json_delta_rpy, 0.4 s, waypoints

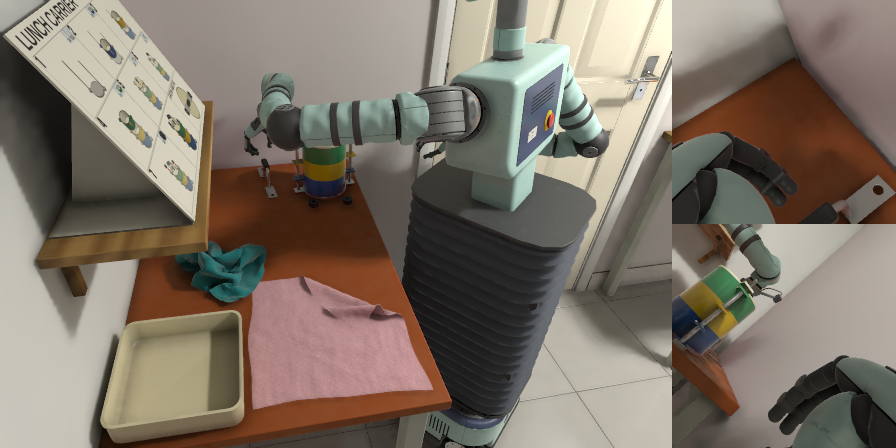R 302 -173 42, 59 41 -70, 58 39 72, 22, tips 13 22 105, 18 56 106, 4 56 105. L 602 233 118, 5 -36 -93, -52 -81 28, 28, tips 12 -19 104, 17 -60 105, 4 -60 105. Base. Camera -336 1055 753, 51 -63 -59, -77 -63 1

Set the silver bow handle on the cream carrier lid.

{"right": {"position": {"x": 0.0, "y": -0.1, "z": -0.3}, "thumb": {"thumb_x": -0.1, "thumb_y": 0.1, "thumb_z": 0.0}, "index": {"index_x": -0.9, "index_y": 0.0, "index_z": -0.6}, "middle": {"middle_x": 0.0, "middle_y": -0.3, "middle_z": -0.5}}, "left": {"position": {"x": -0.9, "y": -0.7, "z": -50.3}, "rotation": {"roll": 1.6, "pitch": -0.6, "yaw": 0.3}, "thumb": {"thumb_x": 0.1, "thumb_y": 0.3, "thumb_z": 0.0}, "index": {"index_x": 0.0, "index_y": -0.1, "index_z": 0.0}, "middle": {"middle_x": 0.0, "middle_y": -0.1, "middle_z": 0.0}}}
